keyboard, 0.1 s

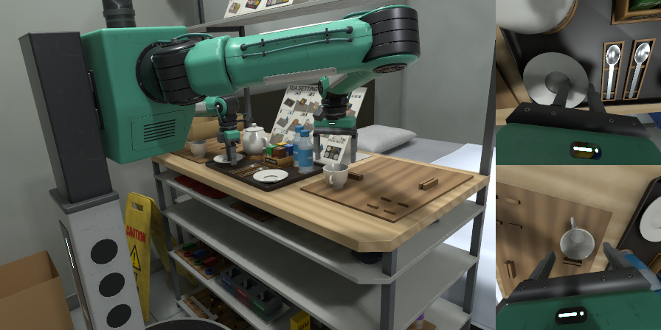R 235 326 1031, 0 100 0, -87 0 50, 96. L -94 394 1303, 0 100 0, 36 0 -93, 35. Base. Camera 427, -3 30 95, 100 8 0

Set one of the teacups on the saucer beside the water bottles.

R> f5 L> f2 x10
